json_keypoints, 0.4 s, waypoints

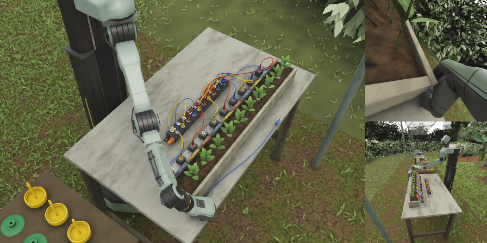R 715 -304 802, 0 0 -100, 73 68 0, 0, tips 22 42 128, 25 68 130, 8 53 82, -13 49 73. Base. Camera 1055 -921 2270, -37 52 -77, 81 58 0
{"arm": {"points": [714.7, -303.6, 921.8, 707.5, -310.4, 801.8, 722.1, -296.8, 801.8], "thumb": [22.1, 41.9, 127.9], "index": [24.6, 67.5, 129.7], "middle": [8.0, 52.7, 81.7], "ring": [-13.4, 48.7, 72.8]}, "base": [0.0, 0.0, 0.000]}

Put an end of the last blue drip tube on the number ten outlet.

{"arm": {"points": [714.2, -303.2, 950.9, 707.0, -310.0, 830.9, 721.5, -296.3, 830.9], "thumb": [23.2, 49.2, 124.8], "index": [25.7, 59.5, 126.6], "middle": [8.0, 53.7, 76.1], "ring": [-13.4, 50.5, 67.8]}, "base": [-0.1, 0.0, 0.000]}
